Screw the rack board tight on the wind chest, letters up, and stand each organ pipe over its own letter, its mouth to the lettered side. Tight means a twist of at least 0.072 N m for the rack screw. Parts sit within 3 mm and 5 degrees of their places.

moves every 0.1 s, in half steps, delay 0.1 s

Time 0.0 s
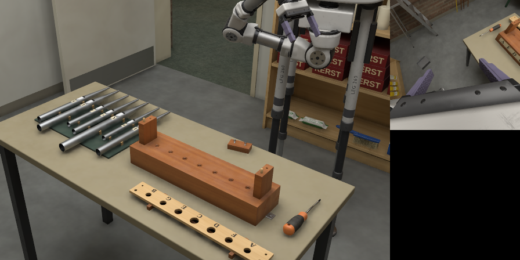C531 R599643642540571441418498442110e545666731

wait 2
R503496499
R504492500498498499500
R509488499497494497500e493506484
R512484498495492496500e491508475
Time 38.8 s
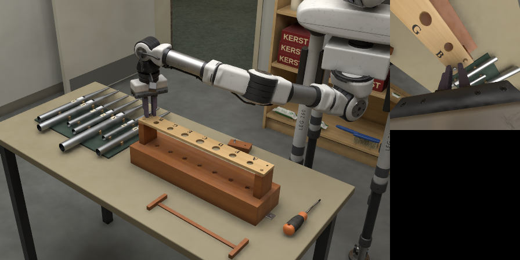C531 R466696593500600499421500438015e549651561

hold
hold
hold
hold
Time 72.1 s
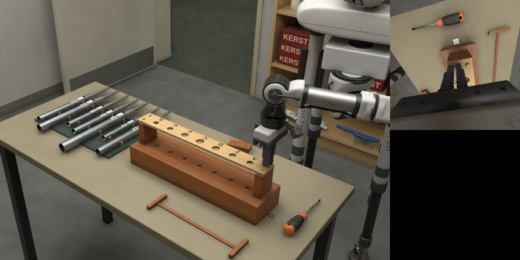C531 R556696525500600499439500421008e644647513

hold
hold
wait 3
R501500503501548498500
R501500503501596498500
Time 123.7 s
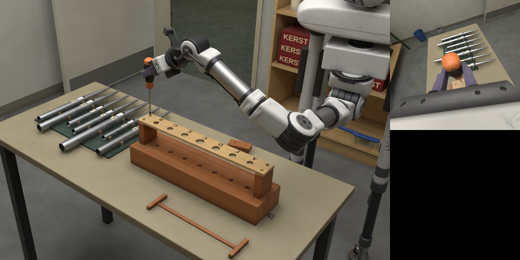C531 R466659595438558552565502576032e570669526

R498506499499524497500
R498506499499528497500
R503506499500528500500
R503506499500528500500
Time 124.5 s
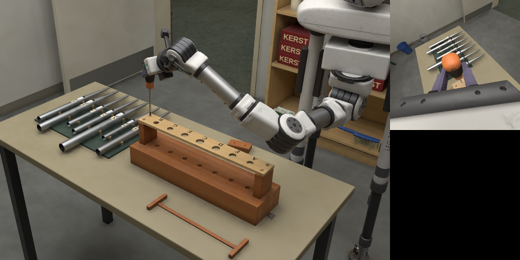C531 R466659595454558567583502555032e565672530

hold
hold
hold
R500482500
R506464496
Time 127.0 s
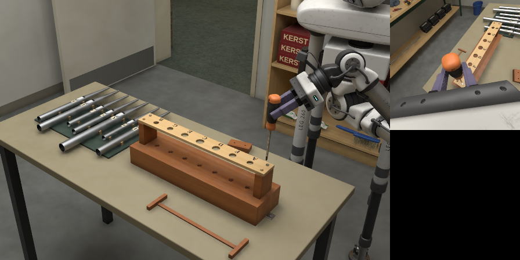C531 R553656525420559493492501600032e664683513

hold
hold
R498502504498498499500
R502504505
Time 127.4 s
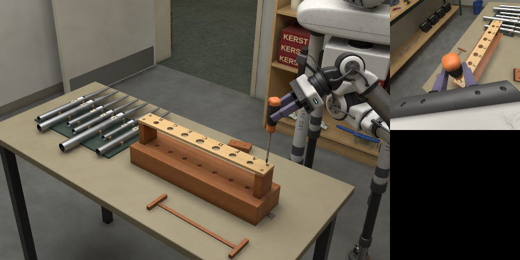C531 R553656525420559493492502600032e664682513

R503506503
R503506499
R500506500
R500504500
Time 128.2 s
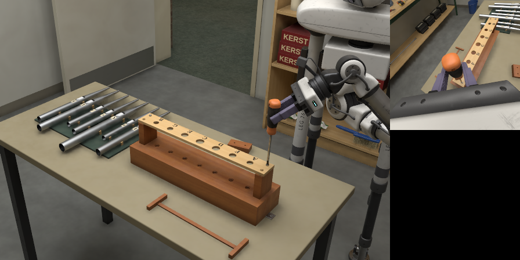C531 R554658525420560500501502600032e664685513

R502504501499536502500
R501504503499534502500
R498504499500534500500
R497504503498534499500
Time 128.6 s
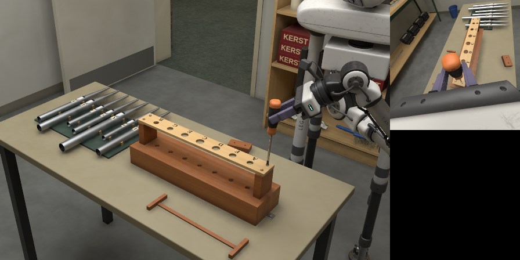C531 R554658526423560522529501596032e657691511

R497504503498534499500
R502504501499534502500
R502504501499536502500
R500502500500536500500
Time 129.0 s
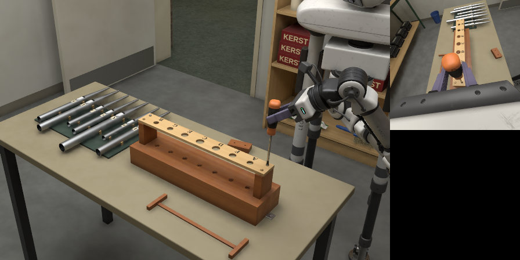C531 R554658526431560541552502586032e651693509

R497502503498528499500
R498504504
hold
hold
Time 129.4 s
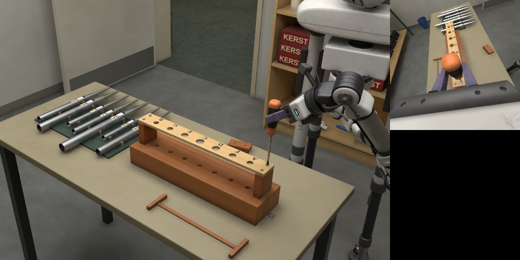C531 R554658526436560548562502579032e647693508

R498504499
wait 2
R498504499500508500500
R498504499500520500500
R500504500500528500500
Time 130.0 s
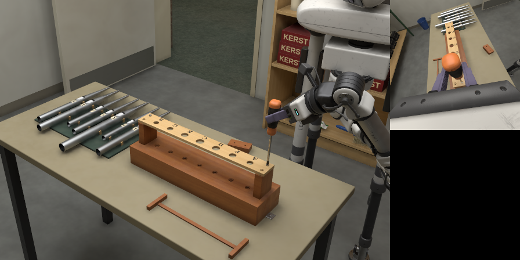C531 R554658526438560551565502576032e645693508

R502504501499532502500
R501504503499532502500
R499504502500532500500
R498504504498526499500
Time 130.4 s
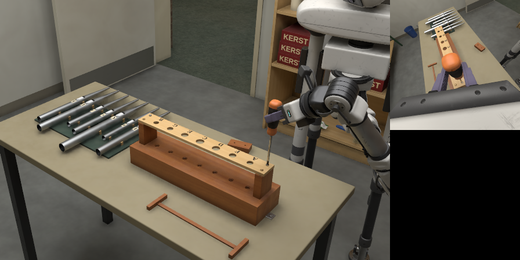C531 R555658526450560563579502561032e637692506

hold
R501504503499506502500
R500504500
hold
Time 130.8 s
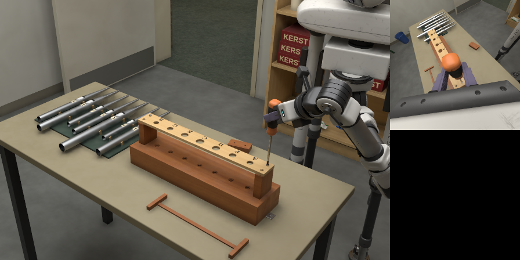C531 R555658527456560567584502554032e636692506

hold
hold
R499484502e505476498
R501474498501500498500e520452498
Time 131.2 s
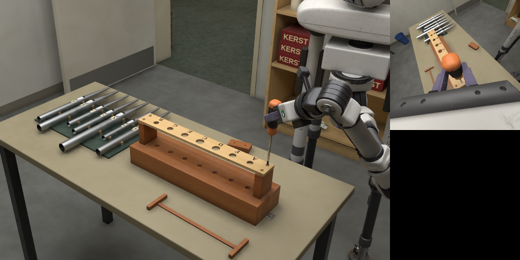C531 R555658526456560567585502553032e636691506

R511502489503494486500e549448503
R524554479506488470500e562472508
R525584471512478451500e563468511
R529602471511472431500e546462510
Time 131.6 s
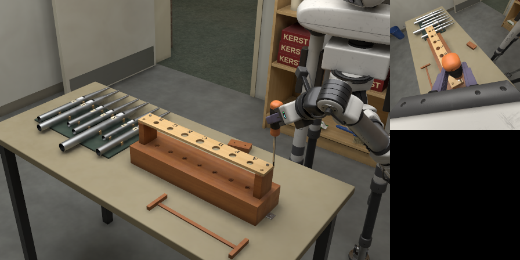C531 R558659524459561568581490558034e647681507

R522622479507468414500e539440512
R519620486505466414500e521432511
R522582488502464421500
R527564481498460426500
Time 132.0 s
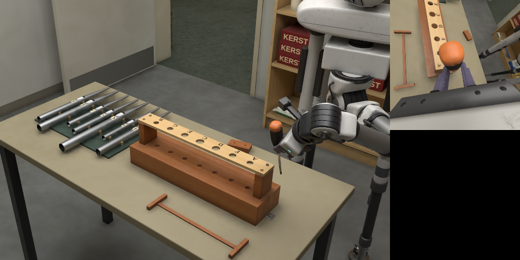C531 R563680519480574565547449572028e653669509

R522564479493458428500e493420512
R522566479490458431500e486416514
R524566479486456434500e479428513
R524570478484454435500e471450507
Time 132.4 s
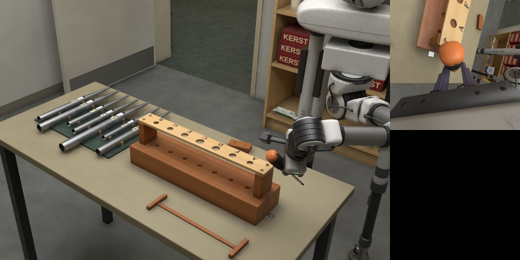C531 R568694515502581558494442581027e650654512

R523568477478454437500e467470502
R522568479476454438500e464482498
R522572479471454440500
R523582477469456444500
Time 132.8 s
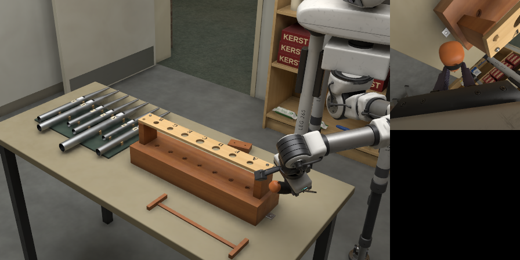C531 R573709510523584549444470577027e642649512

R520588478474466459500
R515594485483478473500
R508578492490490487500
R501556498
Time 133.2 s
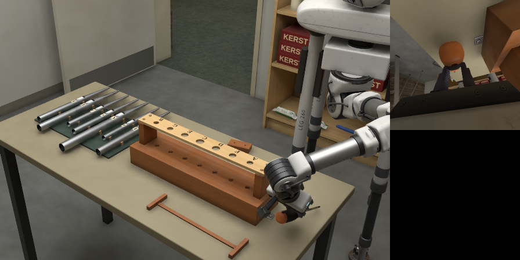C531 R577727507537583542424500565028e636652510

R498536499
R498526499
hold
hold
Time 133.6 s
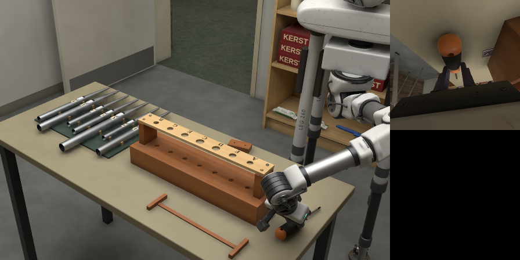C531 R577732506538583541424502565027e635654509

R499502497500500500500
hold
hold
hold
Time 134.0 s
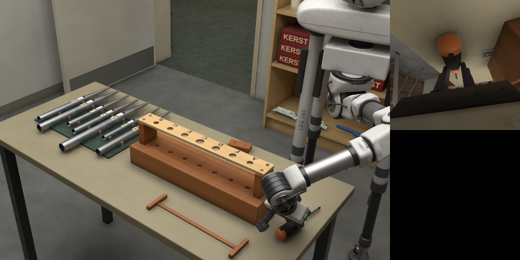C531 R577732506538583541424502565027e635654509

R500500500
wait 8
R500500500500500500529
hold
hold
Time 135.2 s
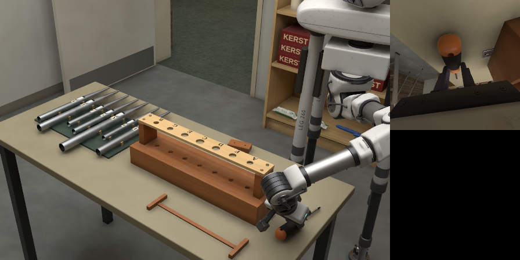C531 R577732506538583541424502565027e635654509

hold
hold
hold
R500496500
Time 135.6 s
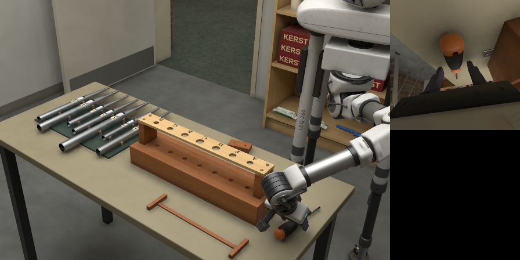C531 R577732506538583541424502565056e635654509

R499486502499500502500
R503462508
R510428517499500502500
R520406534
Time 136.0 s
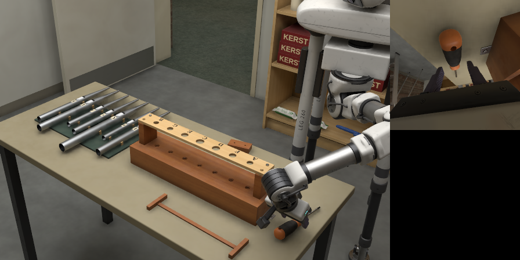C531 R577727507537583541424501565056e638649511

R533400557e556460527
R543406574e573484523
R549412581e575486527
R547420580e564482529
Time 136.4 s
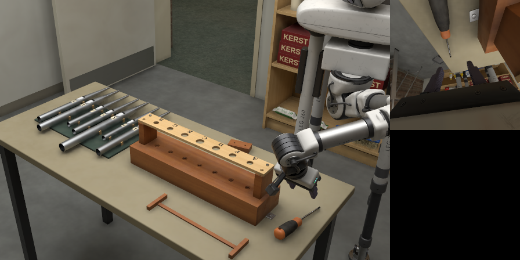C531 R585706519536584540424501565056e651642517

R540432571e552494521
R532446554e538496518
R522464537
R512478522
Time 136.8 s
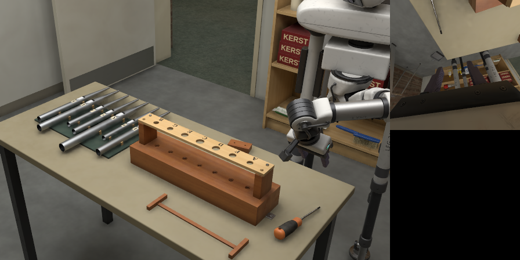C531 R592693533536584540424501565056e660640522

R505490509
hold
hold
hold
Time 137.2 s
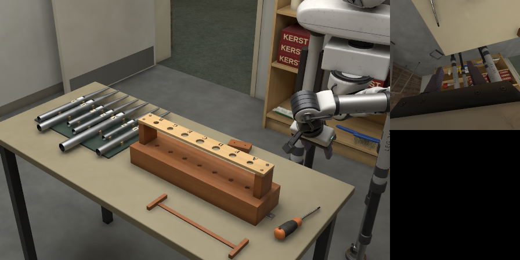C531 R593691535536584541424501565056e661639522

B500498500
B500495499
B500491498
B499488498
B499486497
